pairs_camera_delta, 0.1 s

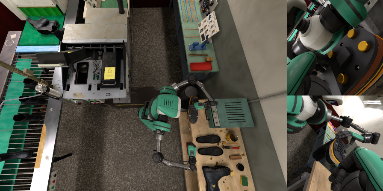R 456 490 1141, 24 -16 96, -3 -99 -16, 0, tips 21 44 80, 17 48 125, 7 44 74, -10 40 66, -22 38 60. L 559 129 1255, -4 41 91, 99 13 -2, 80, tips 18 -2 125, 21 -97 126, 5 -97 125, -13 -99 122, -28 -94 107. Base. Camera 2448, 1 -27 -96

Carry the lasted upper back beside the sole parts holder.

R: position x=-1 y=+1 z=+0 rotation rx=+0.0 ry=+0.1 rz=+0.0 thumb thumb_x=+1 thumb_y=+1 thumb_z=+0 index index_x=+0 index_y=+0 index_z=+0 middle middle_x=+0 middle_y=+0 middle_z=+0 ring ring_x=+0 ring_y=+0 ring_z=+0 little little_x=+0 little_y=+0 little_z=+0 | L: position x=-1 y=-1 z=-5 rotation rx=-0.1 ry=+0.0 rz=+0.0 grip=-15 thumb thumb_x=+0 thumb_y=-54 thumb_z=-12 index index_x=+0 index_y=+29 index_z=+0 middle middle_x=+0 middle_y=+16 middle_z=-1 ring ring_x=+0 ring_y=+7 ring_z=+1 little little_x=+0 little_y=+0 little_z=+0 | base forward=-1 left=+4 turn_left=+0.0
